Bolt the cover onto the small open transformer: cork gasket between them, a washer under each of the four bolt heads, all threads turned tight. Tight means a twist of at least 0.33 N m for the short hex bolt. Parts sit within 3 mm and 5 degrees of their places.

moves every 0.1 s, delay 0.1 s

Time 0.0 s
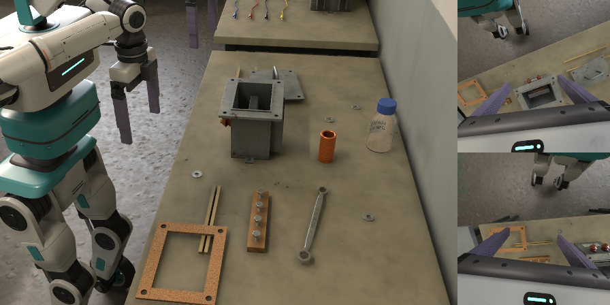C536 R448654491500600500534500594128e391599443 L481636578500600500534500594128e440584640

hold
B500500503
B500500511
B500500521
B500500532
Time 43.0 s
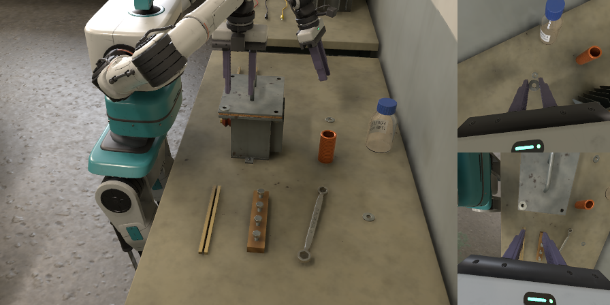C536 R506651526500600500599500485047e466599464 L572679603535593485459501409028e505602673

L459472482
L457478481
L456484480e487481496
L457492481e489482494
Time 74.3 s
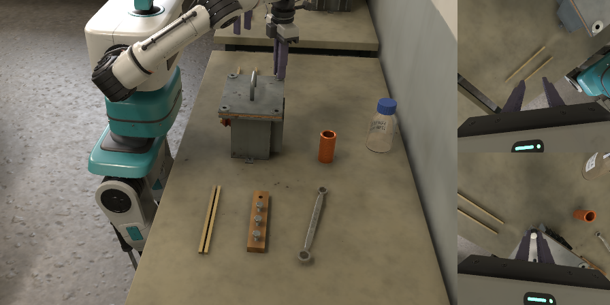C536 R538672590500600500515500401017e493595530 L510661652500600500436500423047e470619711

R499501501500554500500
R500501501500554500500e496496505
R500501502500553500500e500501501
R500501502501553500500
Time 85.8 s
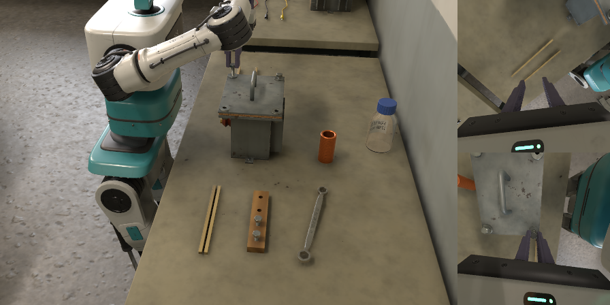C536 R502667595500600500403500523017e500605520 L512661664500600500436500423047e465626714

R500503500
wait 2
R500500500
R500501500
R500505500
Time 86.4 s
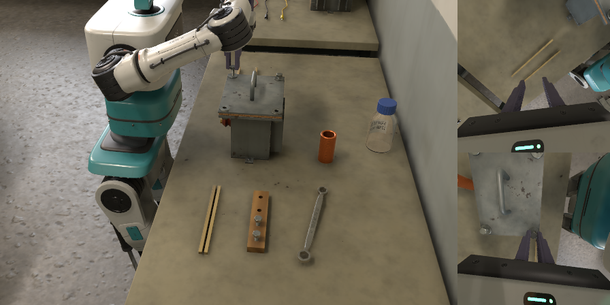C536 R502668595500600500403500523017e500606520 L512661664500600500436500423047e465626714

R500509500
R500510500
R500508500
R500505500
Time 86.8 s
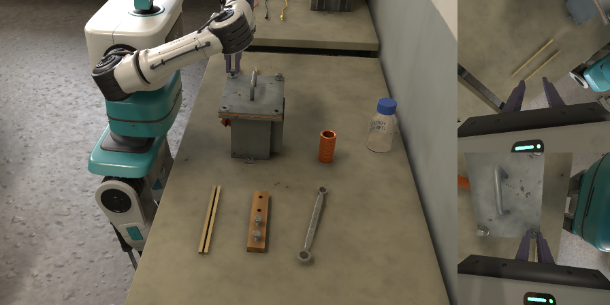C536 R502672594500600500403500523017e501608519 L512661664500600500436500423047e465626714

hold
hold
R500502501500523500500
R500502501500545500500e494487501
R500502501500553500500
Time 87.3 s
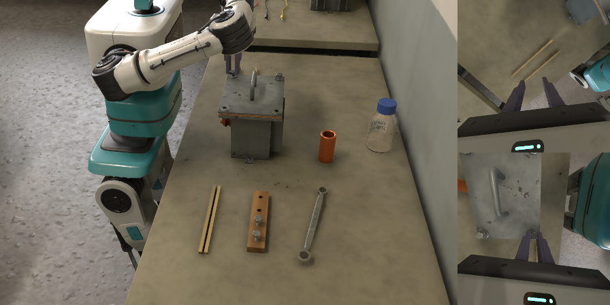C536 R502672594500600500410500544017e500605519 L512661664500600500436500423047e465627714

R500502501500554500500
R500502501500555500500e491484502
R500502501500555500500
R499502501500554500500
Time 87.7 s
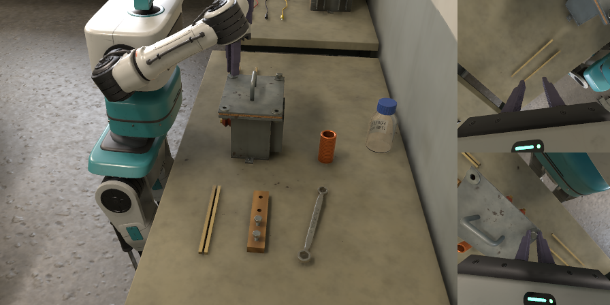C536 R502672594500600500470500595017e496599520 L512661664500600500436500423047e465627714

R499502501500554500500e490483504
R499502501500554500500
R499502501500554500500
R499502501500554500500e486482507
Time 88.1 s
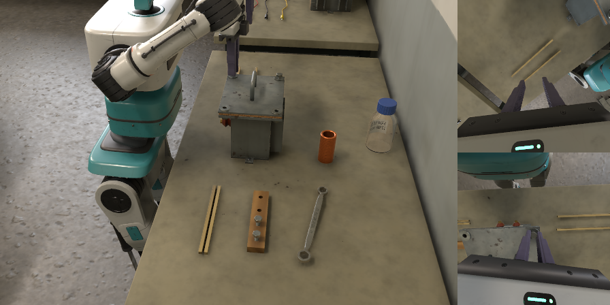C536 R502672594500600500557500582017e492592521 L512661664500600500436500423047e465627714

R499502502500554500500
R499502502500554500500
R500502502500554500500e483482510
R500502502500554500500
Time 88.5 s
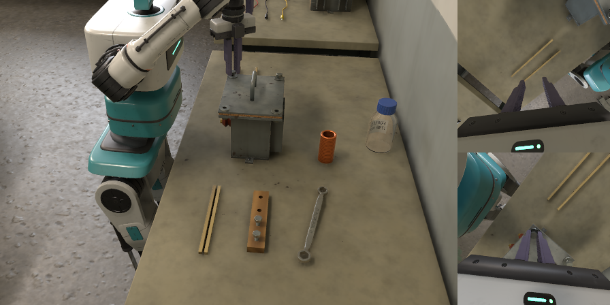C536 R502672594500600500597500526017e485584524 L512661664500600500436500423047e465627714

R500502502500555500500
R500502502500555500500e480484513
R500502502500554500500
R500502502500554500500
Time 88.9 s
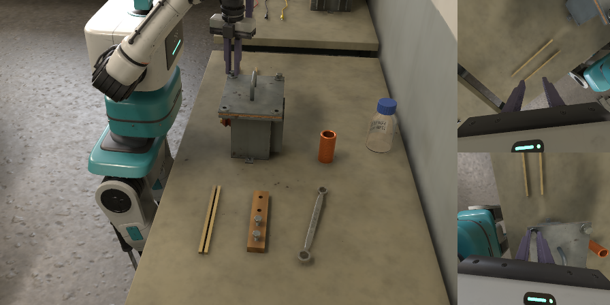C536 R502672594500600500585500447017e477577529 L512661664500600500436500423047e465627714

R500501502500554500500
R500501502500554500500e491495507
R501501502500554499500e500500501
R501501502500554500500e499500502
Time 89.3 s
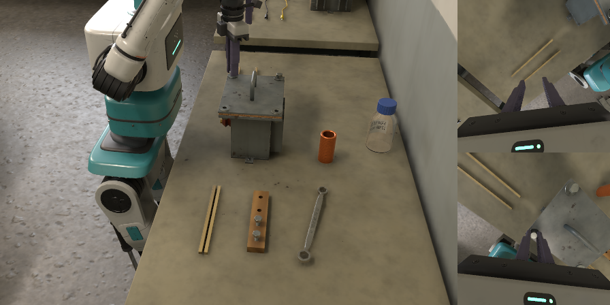C536 R502672594500600500511500401017e473575532 L512661664500600500436500423047e465627714

R501501501500555500500e497499503
R501501501500555499500e499499501
R501501501500554500500e501500500
R501501501500554500500e501501501
